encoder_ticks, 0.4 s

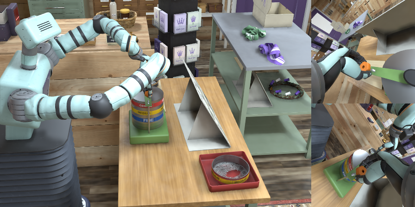R joints 102 45 -61 65 157 -106 -26, 553 -69 1037, 0 0 -100, -28 96 0, 25, tips 11 19 104, 18 57 105, 3 58 105. L joints 120 49 -86 94 125 -128 158, 556 128 1038, 0 0 -100, -68 -73 0, 26, tips 13 -21 104, 17 -59 105, 3 -59 105. Torso joints 168. Base. Camera 487 -1530 1847, 6 86 -51, 100 -7 -1
3203,2558,1359,2792,3829,842,1755,25,11,19,104,18,57,105,3,58,105,3411,2609,1072,3115,3470,590,3846,26,13,-21,104,17,-59,105,3,-59,105,168,0,0,2048

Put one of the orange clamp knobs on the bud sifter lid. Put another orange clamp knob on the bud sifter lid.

3176,2560,1363,2815,3803,867,1743,11,13,34,100,17,48,103,3,53,103,3390,2606,1066,3129,3442,610,3853,11,15,-36,100,17,-47,102,3,-54,103,168,0,0,2048
